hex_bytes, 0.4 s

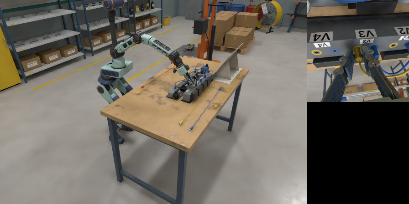R 304 844 1610, 55 81 -20, 33 1 94, 21. Base. Camera 944, -1 53 85, 100 2 0

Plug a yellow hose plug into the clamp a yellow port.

8047FC7997F983A816CA2800800800
